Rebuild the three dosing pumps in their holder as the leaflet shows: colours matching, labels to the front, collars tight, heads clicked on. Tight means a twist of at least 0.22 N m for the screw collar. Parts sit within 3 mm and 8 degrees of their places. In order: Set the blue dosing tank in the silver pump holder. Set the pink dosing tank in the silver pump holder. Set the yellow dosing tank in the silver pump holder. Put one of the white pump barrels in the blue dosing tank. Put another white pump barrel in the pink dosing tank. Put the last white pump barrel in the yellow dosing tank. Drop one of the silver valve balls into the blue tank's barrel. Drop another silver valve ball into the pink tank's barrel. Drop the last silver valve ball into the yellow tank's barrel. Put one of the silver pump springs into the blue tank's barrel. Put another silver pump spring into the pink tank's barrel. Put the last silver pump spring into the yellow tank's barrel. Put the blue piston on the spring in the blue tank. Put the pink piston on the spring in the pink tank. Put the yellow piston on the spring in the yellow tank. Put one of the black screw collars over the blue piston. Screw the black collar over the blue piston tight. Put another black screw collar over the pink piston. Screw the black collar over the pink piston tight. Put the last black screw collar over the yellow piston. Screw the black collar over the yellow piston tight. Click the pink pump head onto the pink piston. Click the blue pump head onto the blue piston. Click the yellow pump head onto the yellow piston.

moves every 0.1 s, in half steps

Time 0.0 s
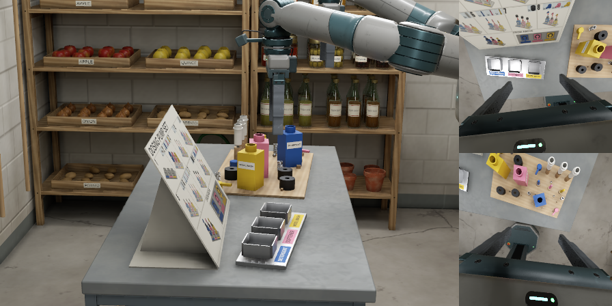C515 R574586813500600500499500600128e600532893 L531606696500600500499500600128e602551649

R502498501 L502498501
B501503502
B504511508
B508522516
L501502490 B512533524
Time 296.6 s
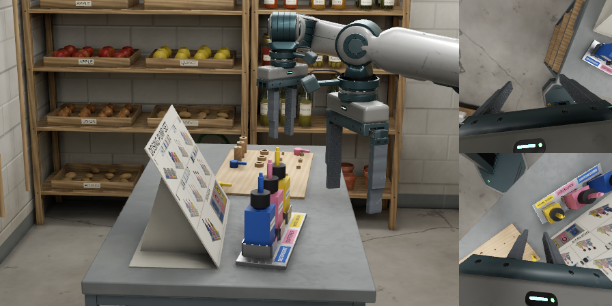C515 R536617718500600500422500437040e554562801 L558606566500600500463500593128e641552548

R527540637501488498500
R527538637500488500500
R527540637500486500500
R527538637500486500500
R527538637503486500500
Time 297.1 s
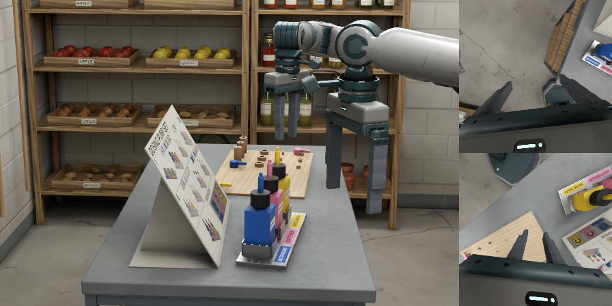C515 R541626747500600499429499430040e572570826 L558606566500600500463500593128e641552547

R527538637503488500500
R527538637501488498500
R525540635500488500500
R525538635500488500500
R527538637502488501500
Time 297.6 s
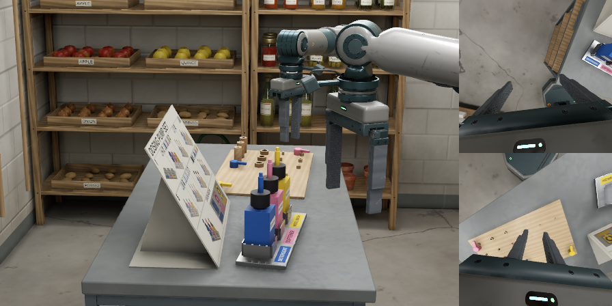C515 R545634773500600499435500424040e597574844 L558606566500600500463500593128e640552548

R527538637502486501500
R527538637502486501500e609510541 Le496502502
R527538637503486500500
R526538634500488500500
R527540637502488501500
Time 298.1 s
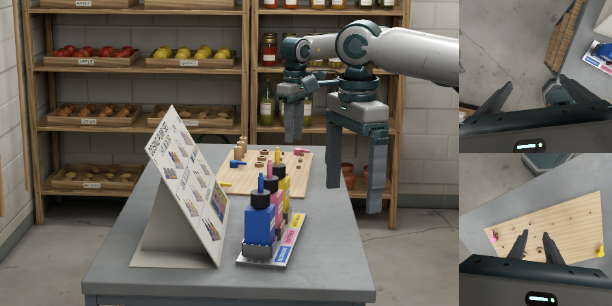C515 R550643805500600500444500417040e620576854 L558606566500600500463500593128e640552548

R527540637502488501500
R527538637502486501500e575504510
R526536631502488501500e563504508
R524534624502488501500e553508505
R521528606503490500500
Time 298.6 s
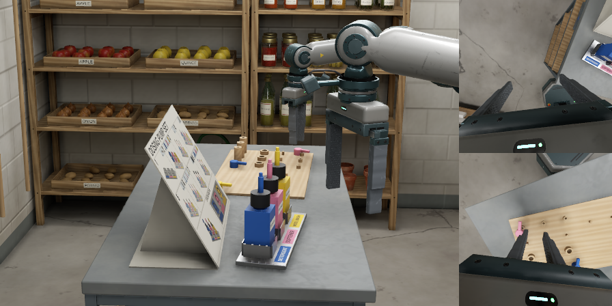C515 R555652833500600499451500413040e637576857 L558606566500600500463500593128e640552548

R516520578
R510512547502496501500
hold
R504500508
hold
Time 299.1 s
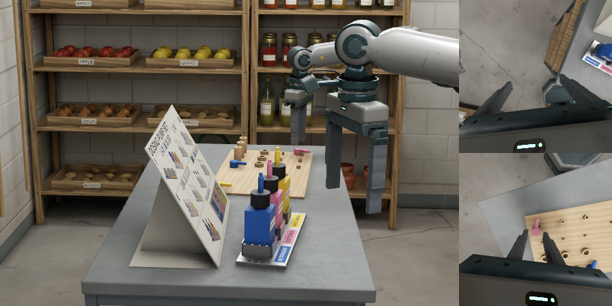C515 R557655844500600500454500411040e641577857 L558606566500600500463500593128e640552548

hold
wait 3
R503498497
R504496495
hold
R503496497
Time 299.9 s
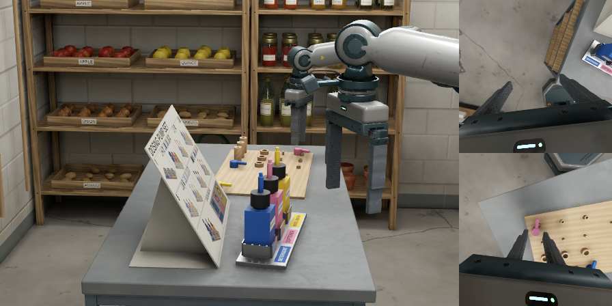C515 R557655844500600500454500411040e641576857 L558606566500600500463500593128e640552548

hold
hold
R501506498
R504514498
R504522498
R504524498
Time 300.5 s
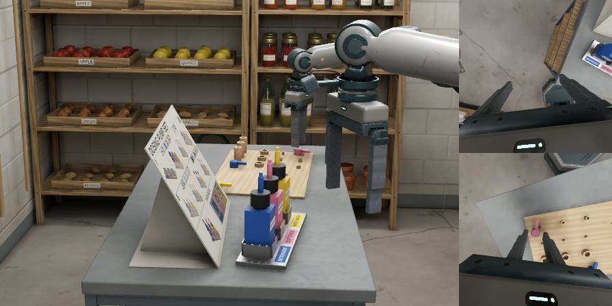C515 R557657844500600500454500411040e640576857 L558606566500600500463500593128e640552548

R501522498
R501520498
R501512498
hold
hold
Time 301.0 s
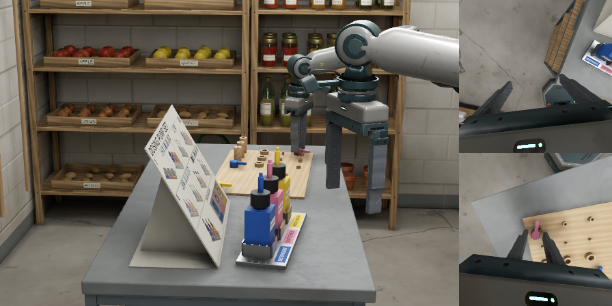C515 R557661844500600500454500411040e640576857 L558606566500600500463500593128e640552548

hold
R503498500500500500460
hold
hold
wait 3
R502480494
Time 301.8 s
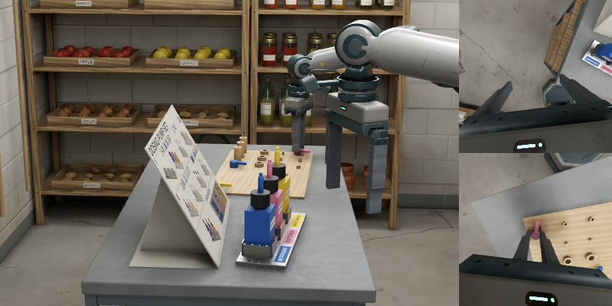C515 R557661844500600500454500411024e640576857 L558606566500600500463500593128e640552548

R500462484e496506499
R494446451500498500500
R487440416
R483442387500496500500
R480446374500494500500
